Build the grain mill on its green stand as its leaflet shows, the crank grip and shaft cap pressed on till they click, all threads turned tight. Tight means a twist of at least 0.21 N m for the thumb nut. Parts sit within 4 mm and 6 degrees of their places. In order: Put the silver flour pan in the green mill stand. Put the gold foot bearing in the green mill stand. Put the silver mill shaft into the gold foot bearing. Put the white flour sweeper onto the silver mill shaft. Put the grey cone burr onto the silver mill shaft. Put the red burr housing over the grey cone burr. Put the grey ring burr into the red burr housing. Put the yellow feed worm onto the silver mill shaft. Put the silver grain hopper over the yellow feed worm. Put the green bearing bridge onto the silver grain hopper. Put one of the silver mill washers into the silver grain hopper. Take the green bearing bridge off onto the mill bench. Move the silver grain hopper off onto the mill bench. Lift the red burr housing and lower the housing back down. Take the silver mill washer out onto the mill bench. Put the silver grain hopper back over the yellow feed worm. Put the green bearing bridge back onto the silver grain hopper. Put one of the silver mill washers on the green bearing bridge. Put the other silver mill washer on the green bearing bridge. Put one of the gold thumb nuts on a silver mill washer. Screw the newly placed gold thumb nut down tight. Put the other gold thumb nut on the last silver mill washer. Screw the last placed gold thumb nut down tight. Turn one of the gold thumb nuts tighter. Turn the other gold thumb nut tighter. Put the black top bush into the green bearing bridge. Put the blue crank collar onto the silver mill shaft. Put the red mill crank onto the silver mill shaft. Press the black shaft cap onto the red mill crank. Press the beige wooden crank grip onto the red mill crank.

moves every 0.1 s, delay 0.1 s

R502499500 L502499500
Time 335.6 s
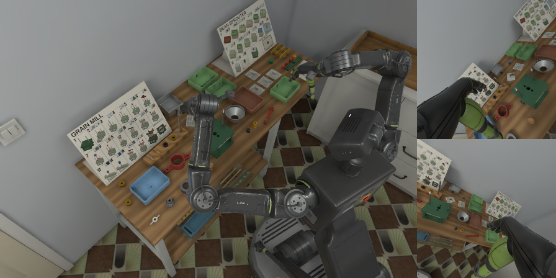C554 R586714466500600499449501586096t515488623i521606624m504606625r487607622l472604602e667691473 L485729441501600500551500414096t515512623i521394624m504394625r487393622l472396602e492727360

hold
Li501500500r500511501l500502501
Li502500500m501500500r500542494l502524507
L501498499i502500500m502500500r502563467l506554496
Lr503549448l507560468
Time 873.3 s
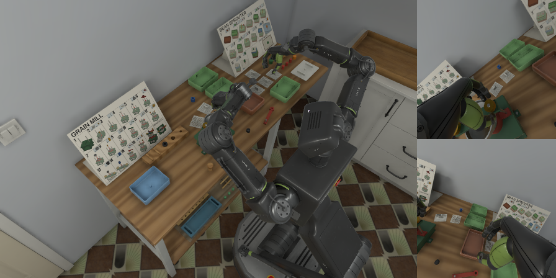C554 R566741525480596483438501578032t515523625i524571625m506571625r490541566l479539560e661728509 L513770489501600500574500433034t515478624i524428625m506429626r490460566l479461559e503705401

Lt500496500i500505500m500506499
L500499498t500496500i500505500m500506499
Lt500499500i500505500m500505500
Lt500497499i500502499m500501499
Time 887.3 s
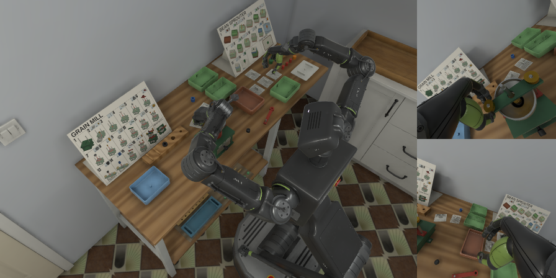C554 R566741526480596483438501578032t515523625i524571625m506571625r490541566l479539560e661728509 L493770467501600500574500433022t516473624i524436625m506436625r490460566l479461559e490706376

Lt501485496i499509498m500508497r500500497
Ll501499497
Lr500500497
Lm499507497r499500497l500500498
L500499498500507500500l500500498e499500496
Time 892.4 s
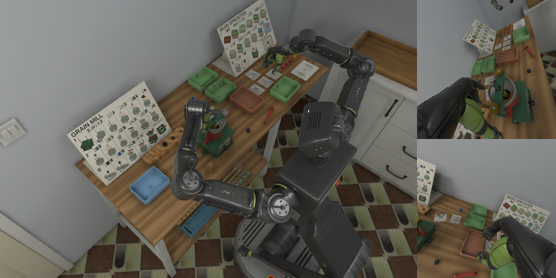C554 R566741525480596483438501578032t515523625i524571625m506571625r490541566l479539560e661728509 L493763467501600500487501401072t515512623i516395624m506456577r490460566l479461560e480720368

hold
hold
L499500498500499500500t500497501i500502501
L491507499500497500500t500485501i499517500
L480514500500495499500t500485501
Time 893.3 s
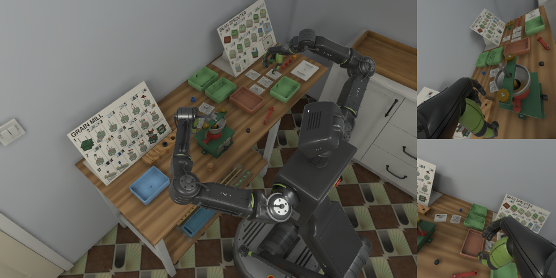C554 R566741525480596483438501578032t515523625i524571625m506571625r490541566l479539560e661728509 L479774467503600502499502400039t516492620i516421613m507457575r490460566l479461560e478726367

L462530501501490499500t501489489i501502498e496516503
L462530501501491498500t500496495i500503500e496519504
L461530501502491498500t500497498i500502500e496519507
L461529501502491499500i500502499
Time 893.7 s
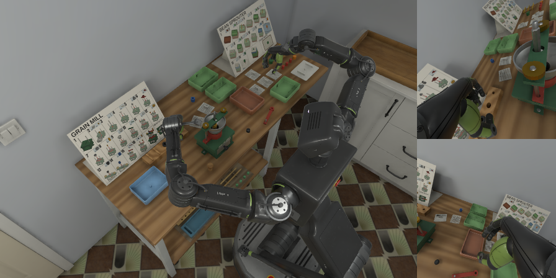C554 R566741525479596483438500578032t515523625i524571625m506571625r490541566l479539560e661728509 L462788468506600503514502401025t516481607i516426608m507457575r490460566l479461560e476733368

L461529501501490499500t501493499i501506498m500500497r500500499l500499498
L463528501501491499500t500499500i500502500m500500499r500500501l500499500
L470523501501492500500t501495499i501505499m500500498r500500498l500500498
L477517501501494500500t500502500i499497501m500500501r500500501l500500501
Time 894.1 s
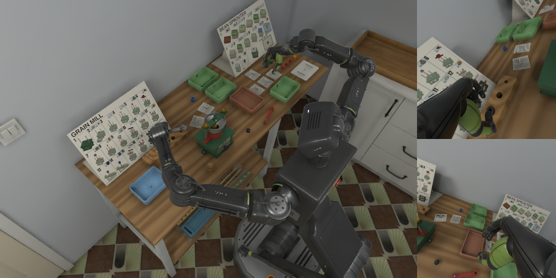C554 R566741525480596483438501578032t515523625i524571625m506571625r490541566l479539560e661728509 L445801469507600505527503404019t516478606i517430607m507457573r490460566l479461559e475742373

L487509500501497500500
Ll500500501
hold
Li500499500
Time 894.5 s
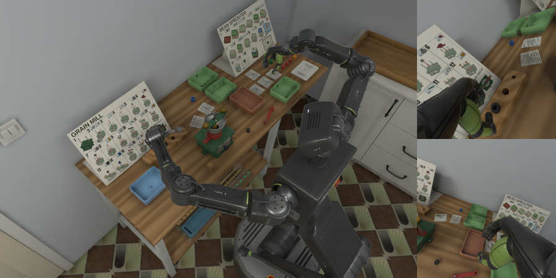C554 R566741525480596483438501578032t515523625i524571625m506571625r490541566l479539560e661728509 L441805469507600506531503405022t517479606i517428608m507457574r490460566l479461560e475746375

L500500499
L500506500
L501512500
L501515500
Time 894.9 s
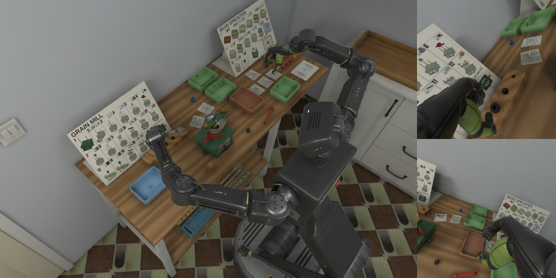C554 R566741525479596483438500578032t515523625i524571625m506571625r490541566l479539560e661728509 L441806470507600506531504405022t517479606i517427608m507457574r490460566l478461559e475747375

L501515499
L501513499
L501511499
L501508499e500502502
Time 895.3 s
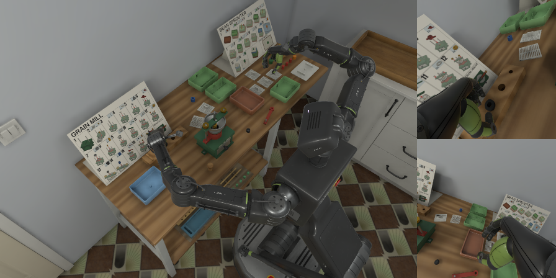C554 R566741525480596483438501578032t515523625i524571625m506571625r490541566l479539560e661728509 L441812470507600506531504405022t517479606i517427608m507457574r490460566l478461559e475751376

L500506499e500500503
L500503499
hold
Lt500500501
L500500499
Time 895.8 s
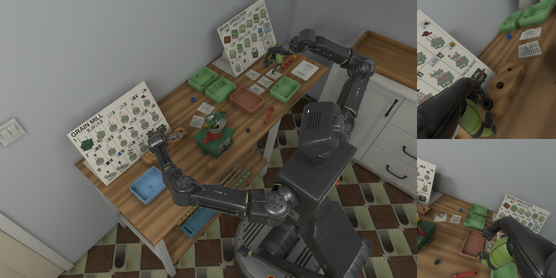C554 R566741525479596483438500578032t515523625i524571625m506571625r490541566l479539560e661728509 L441815470507600506531504405022t516479606i517427608m507457574r490460566l478461559e475751377

Lt501495501i501505500
hold
L500501499i500505500
L500502499i500505500
Li500505500
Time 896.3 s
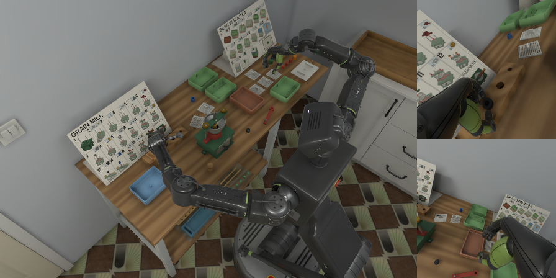C554 R566741525480596483438500578032t515523625i524571625m506571625r490541566l479539560e661728509 L441815470507600506531504405016t517475606i517432608m507457574r490460566l478461559e475751377

Lt500498500i501505500
Lt500497500i501505500
Lt500496500i500499500
Lt500499500i500501499
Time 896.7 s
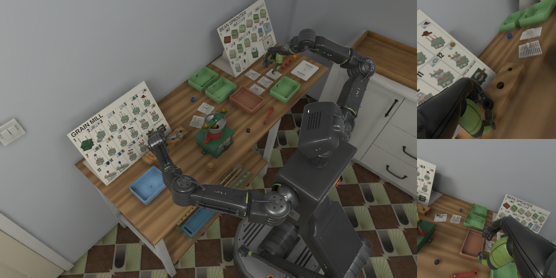C554 R566741525480596483438501578032t515523625i524571625m506571625r490541566l479539560e661728509 L441815470507600506531504405012t517473606i518437608m507457574r490460566l478461559e475751377

L501500498t500498499i500504498r500500499
L501497499t500495498i501508497m500500497r500500497l501500497
L501492499t501494498i502509496
L501486499t500495498i501507497m500500497r500500497
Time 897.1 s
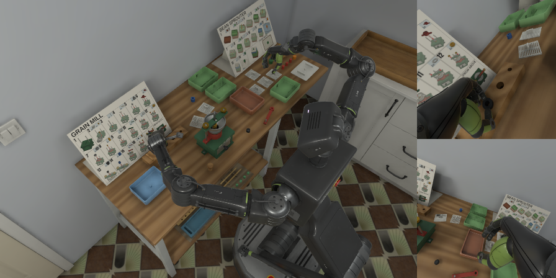C554 R566741526480596483438501578032t515523625i524571625m506571625r490541566l479539560e661728509 L441815470507600506531503405010t517472606i518437608m507457572r490460564l479461558e475751377

L501482498t500498499i501505498m500500497r500500497l501500498
L504478499i501504499m500500497r500500497l500500498
L507474500500499500500m500500497r500500497l500500498
L513468500m500500497l500499498
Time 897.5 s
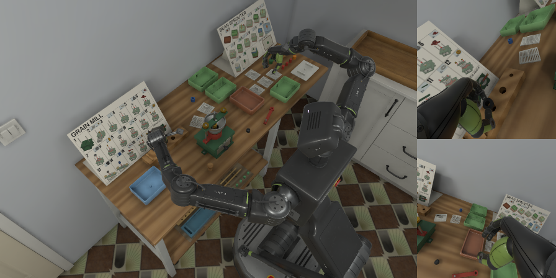C554 R566741525480596483438500578032t515523625i524571625m506571625r490541566l479539560e661728509 L442807470507600506531504405010t518472607i518436608m507457568r490460561l479461555e475748376

L519462500500498500500r500499498e502473492
L523457501e503471494
L526455502500498500500i501505497m500499499l500499499e505471495
L527454502500498499500t500497498i501506497m500499498r499499498e506472496
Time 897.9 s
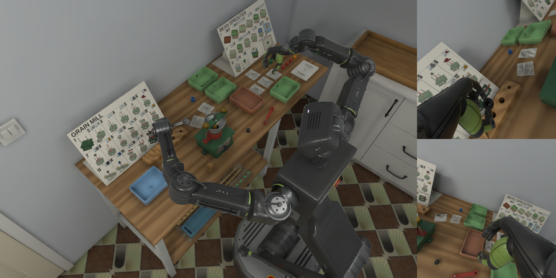C554 R566741525480596483438501578032t515523625i524571625m506571625r490541566l479539560e661728509 L449793471507600506533504406010t518472607i518436608m507457566r490459559l479460553e476737372

L526455501500498499500t500496498i501507497l500499498e507473498
L526455502500498500500t500495497m500499498
L526456502500498500500i501508496r500499499
L528456502500498500500
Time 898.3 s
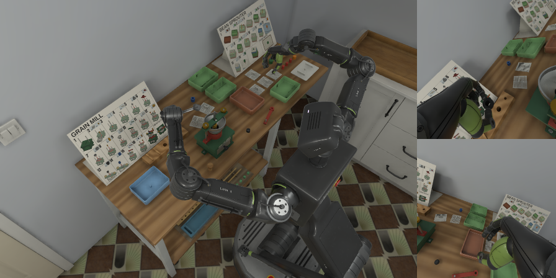C554 R566741525480596483438501578032t515523625i524571625m506571625r490541566l479539560e661728509 L462771472506600507537504407011t518471607i518436608m507455563r490458557l478458551e479725371

L530460501500498500500t500495497r500499499
L535470502500497500500e512476503
L540480503499497499500i501509496e513476505
L545490504499497499500
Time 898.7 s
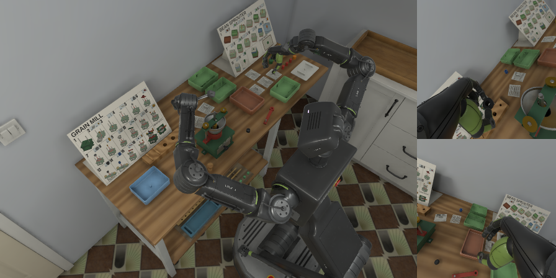C554 R566741525480596483438501578032t515523625i524571625m506571625r490541566l479539560e661728509 L476756474506600507541504409011t518471607i518436608m507455563r490457556l478458551e483715371

L547498505500496500500
L545503504500496500500
L538503502500497500500
L526504501
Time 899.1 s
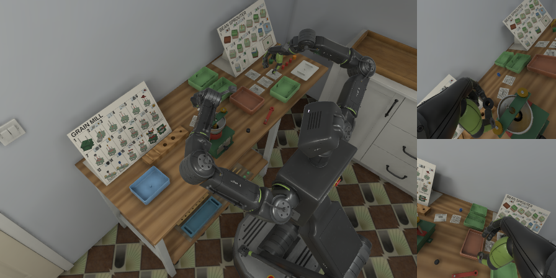C554 R566741526480596483438501578032t515523625i524571625m506571625r490541566l479539560e661728509 L496755476506600507546503411011t518471607i518436608m507455563r490457556l478458551e489707374

L514505500e506494505
L506504499
hold
hold
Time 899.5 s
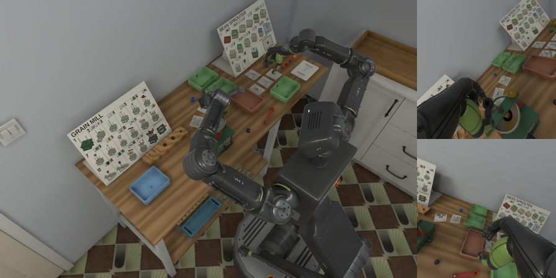C554 R566741525480596483438501578032t515523625i524571625m506571625r490541566l479539560e661728509 L501757477506600507546503411011t518471607i518436608m507455563r490457556l478458551e491704376

L500498499500499500500
hold
hold
L500501499501500499500
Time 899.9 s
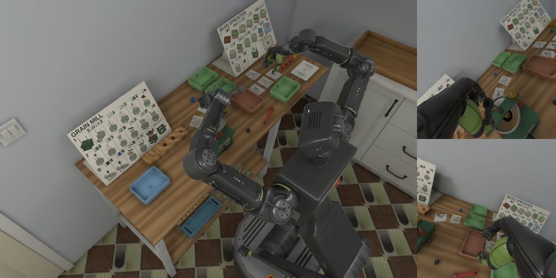C554 R566741525480596483438501578032t515523625i524571625m506571625r490541566l479539560e661728509 L501757477506600507547503412011t518471607i518436608m507455563r490457556l478458551e491704377

L500503499501500497500
L500504499500500497500
L500504500500500497500
L500505500
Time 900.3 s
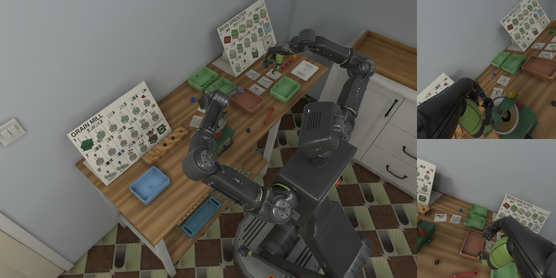C554 R566741525479596483438501578032t515523625i524571625m506571625r490541566l479539560e661728509 L501759477509599508547502412011t518471607i518436608m507455563r490457556l478458551e490705377

L500505499
L500506498
L500506498
L500508498
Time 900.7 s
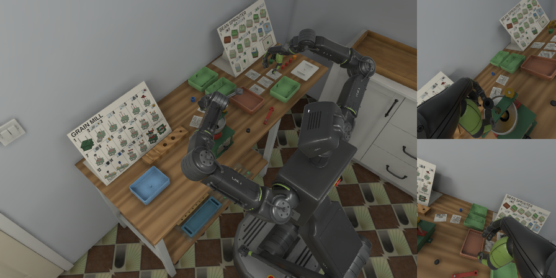C554 R566741525480596483438501578032t515523625i524571625m506571625r490541566l479539560e661728509 L502762478511599508547502412011t518471607i518436608m507455563r490457556l478458551e490706377

L500510498
L500514498
L501516498
L501515499
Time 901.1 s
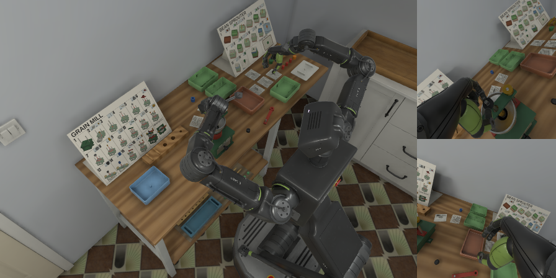C554 R566741525480596483438501578032t515523625i524571625m506571625r490541566l479539560e661728509 L502767477511599507547502412011t518471607i518436608m507455563r490457556l478458551e489708378

L501513499
L501507498e501500502
hold
Lt499494496
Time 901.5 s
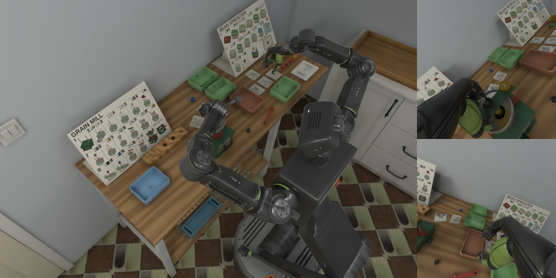C554 R566741526480596483438501578032t515523625i524571625m506571625r490541566l479539560e661728509 L502772477511599508547502412011t518471607i518436608m507455563r490457556l478458551e488709379

hold
hold
hold
L499500499
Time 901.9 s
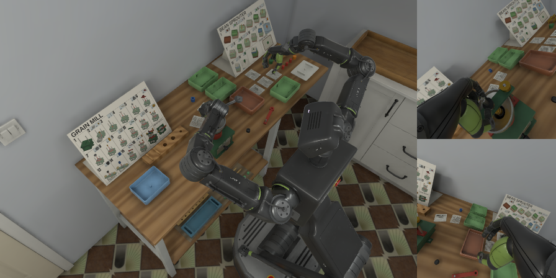C554 R566741525479596483438500578032t515523625i524571625m506571625r490541566l479539560e661728509 L502772477511599508547502412011t517471606i518436608m507455563r490457556l478458551e488709378

hold
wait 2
L500499498
L500500498501500499500
L500501498
